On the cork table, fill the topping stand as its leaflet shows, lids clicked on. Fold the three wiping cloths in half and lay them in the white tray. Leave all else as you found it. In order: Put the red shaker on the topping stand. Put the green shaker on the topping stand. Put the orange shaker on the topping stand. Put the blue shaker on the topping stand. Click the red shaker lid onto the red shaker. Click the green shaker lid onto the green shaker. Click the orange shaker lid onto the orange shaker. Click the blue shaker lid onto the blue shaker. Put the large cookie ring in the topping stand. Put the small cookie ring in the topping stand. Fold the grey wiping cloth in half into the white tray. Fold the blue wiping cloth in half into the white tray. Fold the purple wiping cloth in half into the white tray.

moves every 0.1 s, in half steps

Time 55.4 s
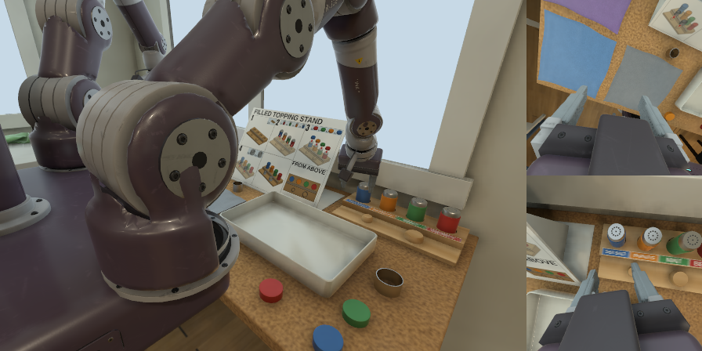C522 R565572413522586546591500458060e522471354 L421542468505600507583500444094e414444407

R447510431499470501500
R441512427500468503500e495482463
R438512424500468503500
R436510425500466500500
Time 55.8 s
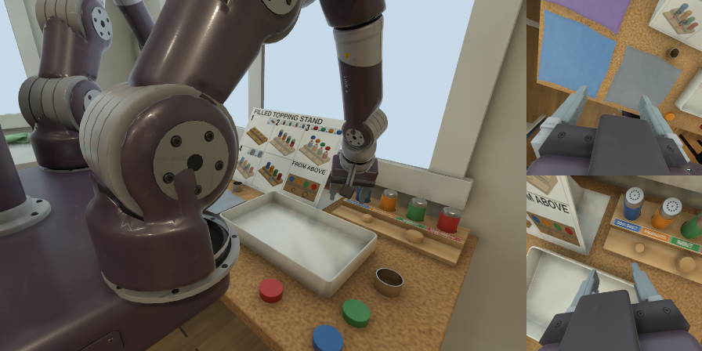C522 R554574399511586549598500478060e521467346 L421542468505600507583500444094e414444407

R436510425500466500500
R436510425500466503500
R438512424500466503500
R438512424500466503500
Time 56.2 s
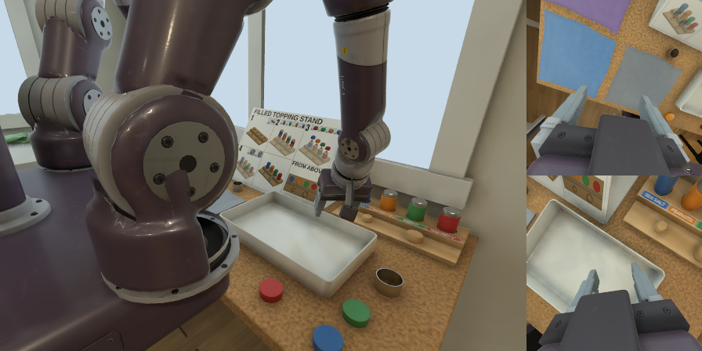C522 R541577384499586551600500502060e519464337 L421542468505600507583500444094e414444407

R438510424499466501500e503494469
R436510425499466501500e505494470
R436510425499466501500
R438510424501466501500e494502462 Le499502499
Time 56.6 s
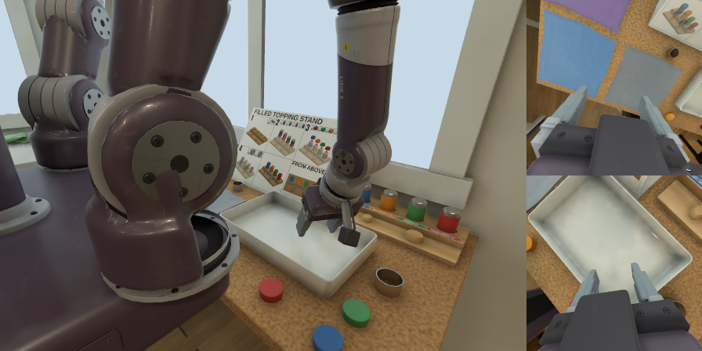C522 R528579369487586549597500526060e519463331 L421542468505600507583500444094e414444407

R438510424501466501500e484506457 Le499500499
R438510424499466501500e478508457 Le501500499
R438510424499466501500e474508459 Le500500500
R438510424499466501500e478506460
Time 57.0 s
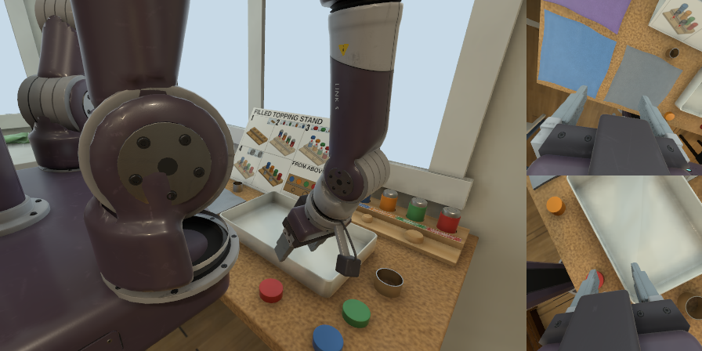C522 R516581354476586545588499548060e514465321 L421542468505600507583500444094e414444407

R443510430499468501500e486506466 Le500502497
R454506444499474501500e498504477
R470504463499484501500e502500487
R485502481499492501500
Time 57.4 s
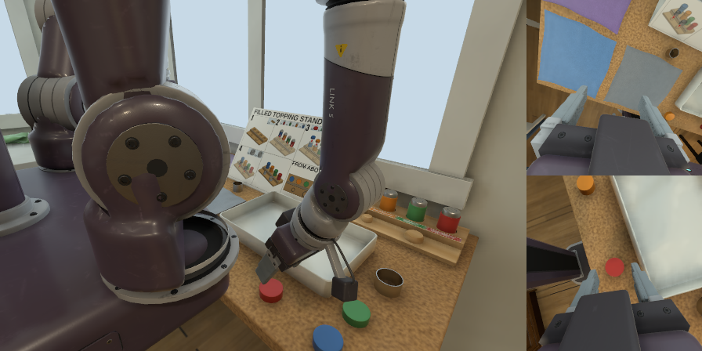C522 R508583344470586540580500561060e512465316 L421542468505600507583500444094e414444407

hold
hold
R496510501
R493520504
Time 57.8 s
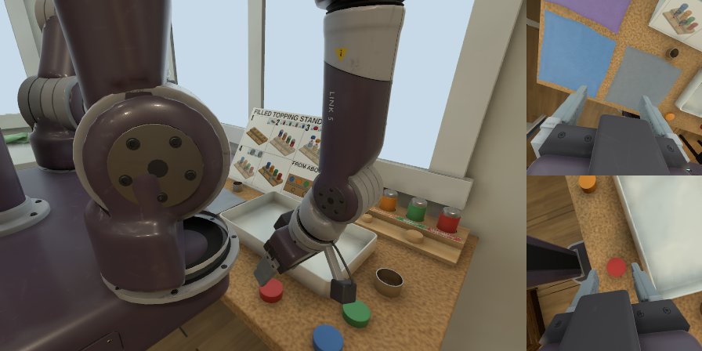C522 R507584344469586540579501561060e513466316 L421542468505600507583500444094e414445407

R491532508
R491538511
R491542511
R490540510
